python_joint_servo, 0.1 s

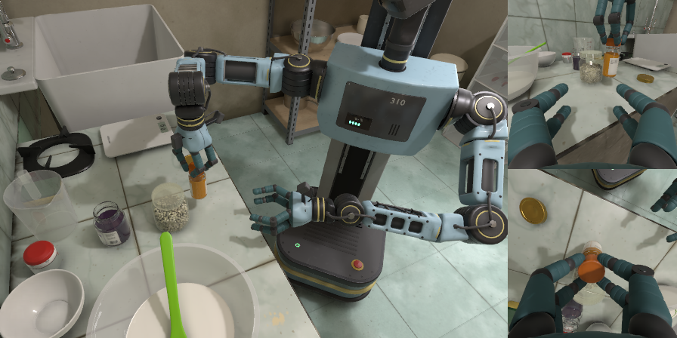R joints 81 80 -61 108 -85 109 142, 412 -390 145, 1 1 -100, 40 92 1, 15, tips 19 -17 129, 19 14 128, -19 13 128, -19 -15 128. L joints 53 17 -82 101 23 -12 122, 422 -221 72, 27 -96 -13, -96 -27 0, 65, tips 18 41 131, 19 -41 131, -19 -41 131, -19 40 131. Torso joints 462. Camera 931 -73 731, -68 -22 -70, -35 94 4
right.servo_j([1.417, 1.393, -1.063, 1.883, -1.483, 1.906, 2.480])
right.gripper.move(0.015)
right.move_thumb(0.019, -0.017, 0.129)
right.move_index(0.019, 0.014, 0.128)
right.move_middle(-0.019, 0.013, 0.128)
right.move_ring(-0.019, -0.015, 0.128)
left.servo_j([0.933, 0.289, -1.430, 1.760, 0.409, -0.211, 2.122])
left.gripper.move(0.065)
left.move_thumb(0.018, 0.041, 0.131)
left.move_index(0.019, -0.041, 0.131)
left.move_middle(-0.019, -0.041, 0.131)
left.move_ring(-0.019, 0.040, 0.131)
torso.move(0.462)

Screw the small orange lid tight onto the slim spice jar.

right.servo_j([1.405, 1.485, -1.050, 1.751, -1.522, 1.918, 2.453])
right.gripper.move(0.000)
right.move_thumb(0.018, -0.003, 0.123)
right.move_index(0.021, -0.012, 0.113)
right.move_middle(-0.017, -0.011, 0.115)
right.move_ring(-0.017, 0.013, 0.112)
left.servo_j([0.934, 0.299, -1.432, 1.769, 0.412, -0.207, 2.121])
left.gripper.move(0.066)
left.move_middle(-0.019, -0.040, 0.131)
